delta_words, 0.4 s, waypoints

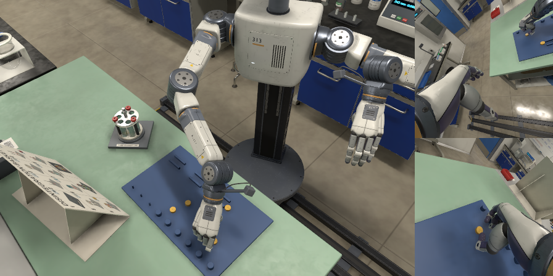R -37 980 468, -3 100 -6, -29 -7 -95, 16, tips 17 25 107, 17 69 108, 6 43 74, -10 41 66, -22 40 59. L 374 750 635, 0 100 0, 37 0 93, 96, tips 15 12 123, 21 -105 124, 4 -107 125, -13 -106 122, -28 -105 102. Base. Camera 1008, -4 74 67, 100 6 0

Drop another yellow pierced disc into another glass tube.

R left 1 down 20 tipaway 0 open 1t500499500m500500499r500500500l500500499 L right 0t500500500m500499500r500501500l500500500 B500500500
